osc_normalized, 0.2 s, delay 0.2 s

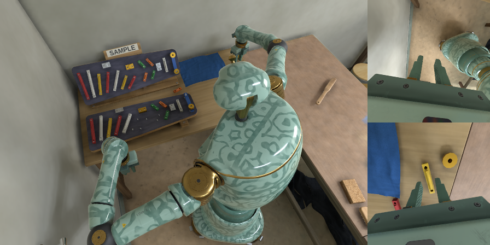R 421 -664 41, 1 0 -100, -27 -96 -1, 30. L 388 310 172, 0 0 -100, -57 -82 0, 27. Base. Camera -64 436 1120, 37 -40 -84, -79 -61 -5

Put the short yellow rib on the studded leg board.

[0.002, -0.001, -0.056, 0.000, 0.000, 0.000, 0.45, 0.000, 0.000, 0.000, 0.000, 0.000, 0.000, 0.50, 0.000, 0.000, 0.000]
